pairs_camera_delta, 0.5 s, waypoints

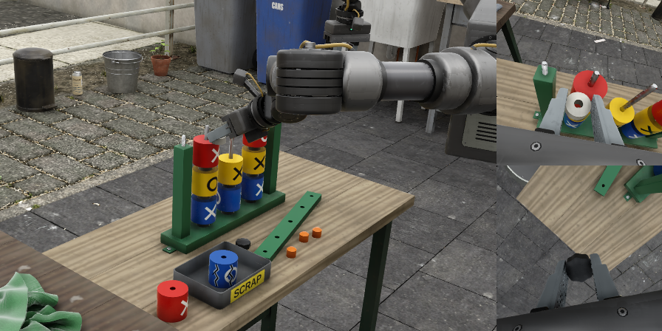R 247 -254 1833, -6 92 39, -94 8 -34, 29. L -61 -67 1496, -68 29 67, 62 -27 74, 31. Base. Camera 783, 6 -92 -38

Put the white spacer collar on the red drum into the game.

R: position x=+0 y=+0 z=+0 grip=-11 | L: position x=+30 y=-72 z=+96 rotation rx=-0.1 ry=+0.0 rz=-0.2 grip=-13 | base forward=+0 left=+0 turn_left=+0.0
